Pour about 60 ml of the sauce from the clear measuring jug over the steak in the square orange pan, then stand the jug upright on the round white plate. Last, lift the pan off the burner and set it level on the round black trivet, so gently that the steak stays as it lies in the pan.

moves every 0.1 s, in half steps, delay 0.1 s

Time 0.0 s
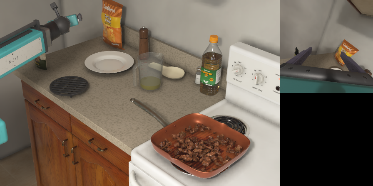C531 R412701763492528596596478515128e404683675

hold
R508502497
R519504494497504501500
R538510486494508504500
R561514477493514505491
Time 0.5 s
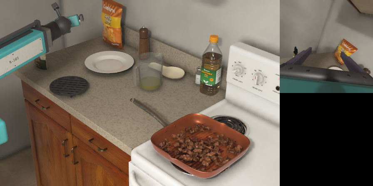C531 R415702762493529595597479513128e405683675

R588522468490522506500
R609528461487530507488
R621530451489538508500
R621528442492544507487
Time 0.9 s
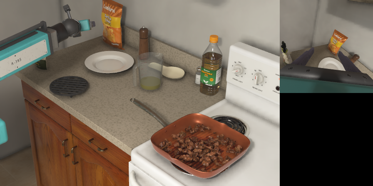C531 R435707755509536593599484497107e412683671

R615530432489544508500
R608530422487542512488
R600532411480538517500
R589534402476534521490
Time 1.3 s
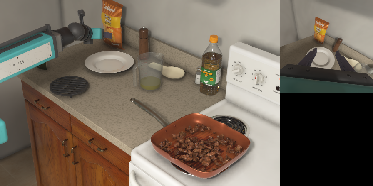C531 R459713739532545583594491468082e418683664

R579536392471532526500
R569538385468534529500
R565544387469536527500
R565554396470536523500
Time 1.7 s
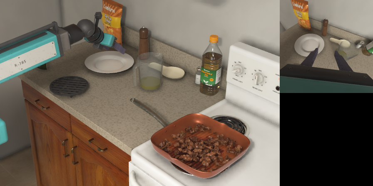C531 R475721716539567563585499447072e428677657

R563562424476530517500
R554566460482522513500
R537556489488512510500
R521538504493504505500
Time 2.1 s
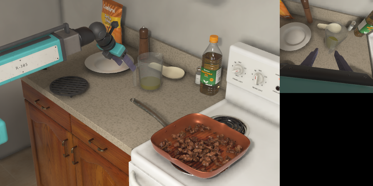C531 R488734703540580544573500432072e438679656

R509520504
R503508504
hold
hold
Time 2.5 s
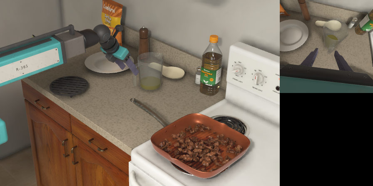C531 R490738704539582542573500432072e442682659

R501500498
R508504497
R517512497500502500496
R528526498500504500500
R535536502500504500485
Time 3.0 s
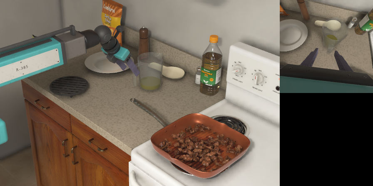C531 R491739703540582542573500431072e444683659

R535544511
R529546519500502500497
R519536516
R510524512
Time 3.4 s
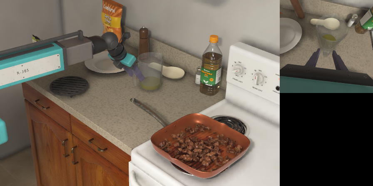C531 R498748705540582541571500430054e450691662

R504510504
R502504501
R500500500
R500500500500500500460
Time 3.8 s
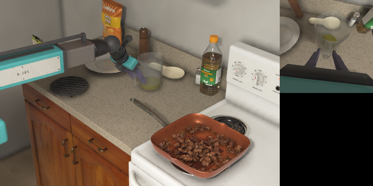C531 R500751707541582541571500429054e451693663

R500500500500500500460
R500500500500500500460
hold
R500500500500500500465
hold
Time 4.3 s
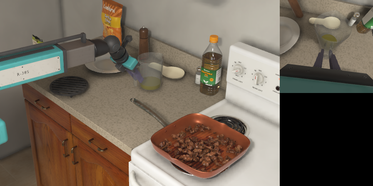C531 R500751707541582541571500429022e451693663

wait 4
R500490500
R502476496
R504450493
R506428487
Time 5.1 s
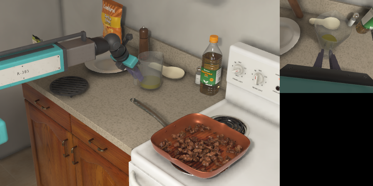C531 R500748706540582540571500429022e452691663

R510408476501498498500
R517398462501496498500
R526414435503492499500
R536440411503488499500
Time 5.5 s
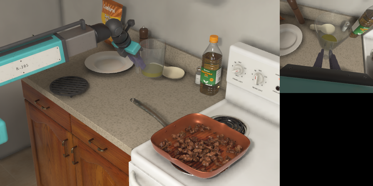C531 R502729700539582541573500431022e454676658

R544462394501486498500
R547476389501486498500
R545482388501486498500
R546484386499484497500
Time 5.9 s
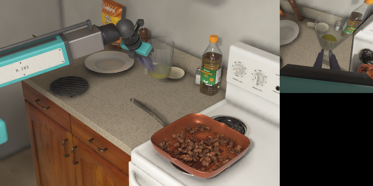C531 R512722677534582546580501440022e464669638

R546484386498482499500
R544484386495482502500
R542484385488482505500
R543486383480482508500
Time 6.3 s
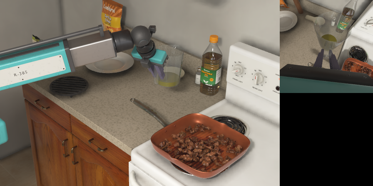C531 R521719652526584548587501451022e477665616

R544486381475480510500
R542488380472480511500
R541488377468480511500
R542486376466482510500
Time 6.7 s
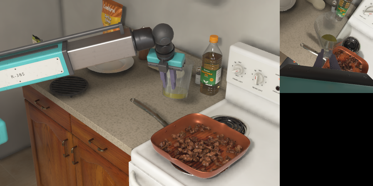C531 R530716626512594533594500465022e495657602

R544486377464482509500
R544486377462482508500
R544486377462482508500
R545486375463482506500
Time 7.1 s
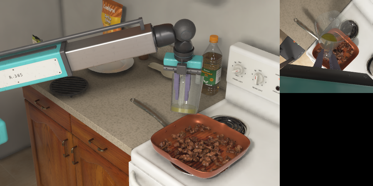C531 R539714599501600507598500479022e512650594

R547484376464482504500
R547484376465484503500
R545484379468486502500
R544484386472488502500
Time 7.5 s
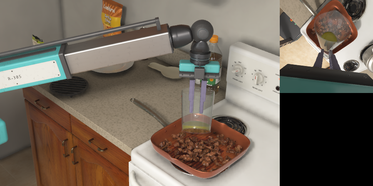C531 R549711572498598481600500491022e525647586

R539486403479490501500
R532490422485492499500
R521492448490494497500
R511494470494498499500
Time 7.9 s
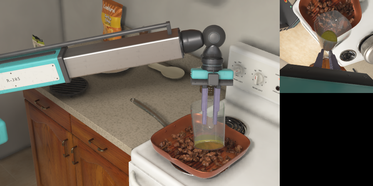C531 R557708553499594467600501498022e533647577

R506496487
hold
hold
hold
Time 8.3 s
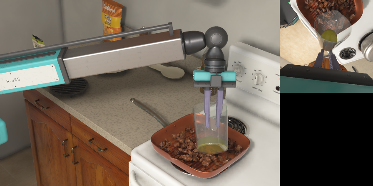C531 R558708550499594465600501499022e534648575

hold
hold
hold
hold
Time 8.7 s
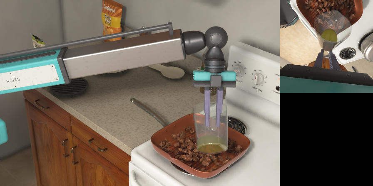C531 R558708550499594465600500499022e534648575

hold
hold
hold
hold
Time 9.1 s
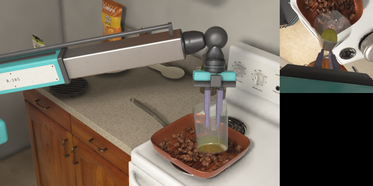C531 R558708550499594465600500499022e534648575

R498496504498500499500
R496496507492500498500
R492494516482500500500
R490496524475500501500
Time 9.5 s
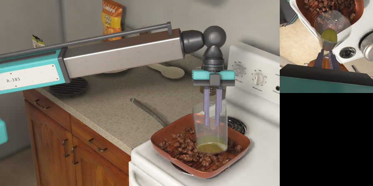C531 R557708551500592461600500499022e533648578

R488496532470500501500
R485498535469500500500
R485502539469500500500
R488504541468500502500
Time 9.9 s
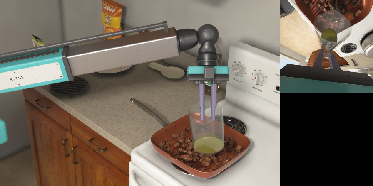C531 R555707558499581441600500499022e531654595

R493498541468500502500
R498490539469500500500
R499482538470500498500
R500478536473500500500
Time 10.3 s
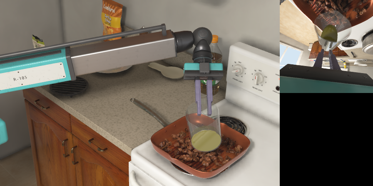C531 R554707566499564423600500499022e530664614

R499482529479500501500
R500488518487500500500
hold
R499498502497500501500
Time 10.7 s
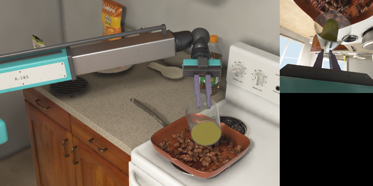C531 R554704572499553415600500499022e530669625

hold
R500498500
hold
hold
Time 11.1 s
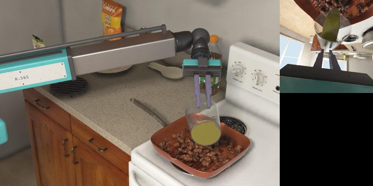C531 R554704572499553415600500499022e530670626

hold
hold
hold
hold
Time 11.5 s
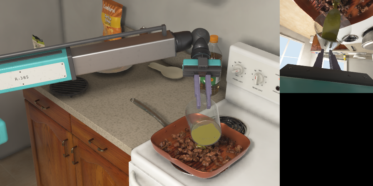C531 R554704572499553415600500499022e530669626

hold
hold
hold
hold
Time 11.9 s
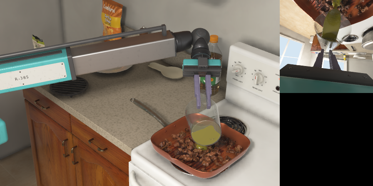C531 R554704572499553415600500499022e530669626

hold
hold
hold
hold
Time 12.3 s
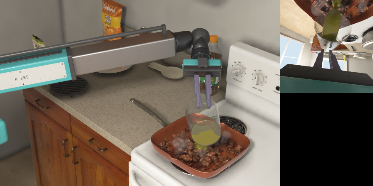C531 R554704572499553415600500499022e530669626

hold
hold
hold
hold
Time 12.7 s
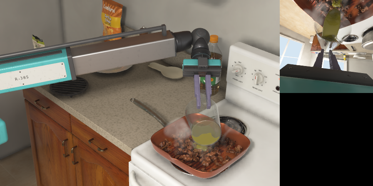C531 R554704572499553415600500499022e530669626

hold
hold
hold
hold
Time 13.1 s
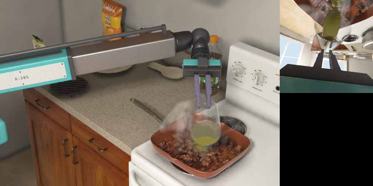C531 R554704572499553415600500499022e530669626

hold
hold
hold
hold
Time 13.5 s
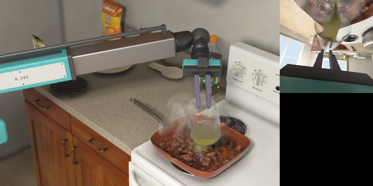C531 R554704572499553415600500499022e530669626

hold
hold
hold
hold
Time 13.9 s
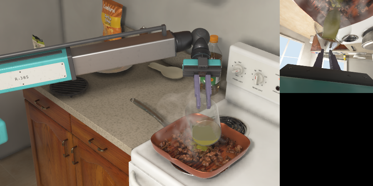C531 R554704572499553415600500499022e530669626

hold
hold
hold
hold
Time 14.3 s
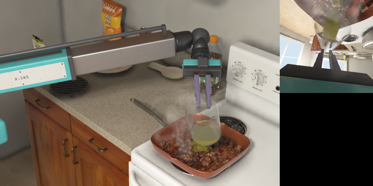C531 R554704572499553415600500499022e530669626

hold
hold
hold
hold
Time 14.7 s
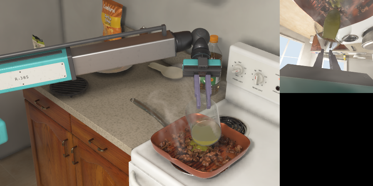C531 R554704572499553415600500499022e530669626

hold
hold
hold
hold
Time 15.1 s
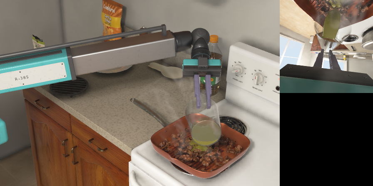C531 R554704572499553415600500499022e530669626

R499502493505500498500
R499508484512500499500
R500514473521500499500
R499518466527500500500
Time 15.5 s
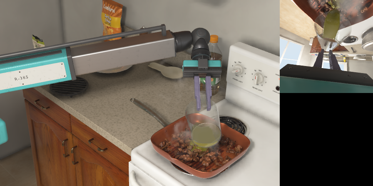C531 R553705569499558418600500499022e530668623

R498512459534500499500
R498504454540500500500
R498498454543500499500
R499496457543500499500
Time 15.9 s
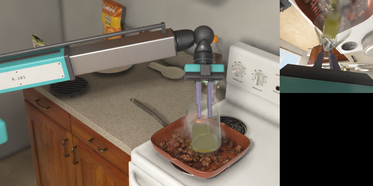C531 R553708560499578437600500499022e529659605

R496500462543500499500
R490508475545500500500
R478512527545500500500
R465512583543498499500
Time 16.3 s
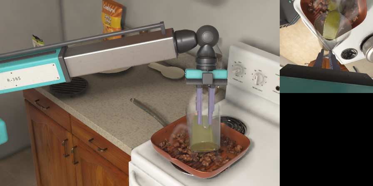C531 R552709554499594467600500499022e528649581

R459512614543496499500
R459512618544494502500
R460510616544492502500
R458510620544490502500
